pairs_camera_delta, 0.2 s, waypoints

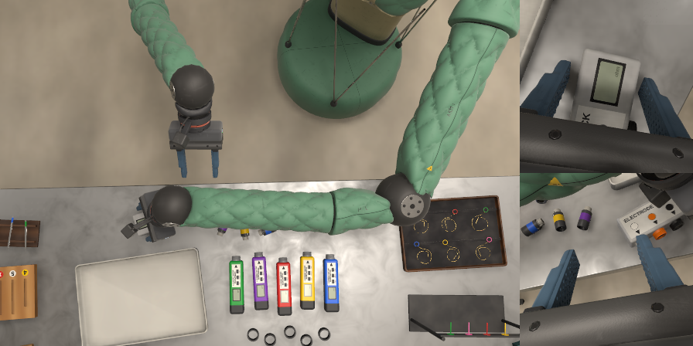R -138 -4 985, -1 81 58, -100 0 -1, 60. L -286 125 1082, -49 27 83, -32 -94 11, 71. Camera 1918, 0 -12 -99

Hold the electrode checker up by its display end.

R: position x=+0 y=+0 z=-1 rotation rx=-0.5 ry=+0.0 rz=+0.6 | L: position x=-5 y=+2 z=+8 rotation rx=-0.1 ry=-0.1 rz=+0.0
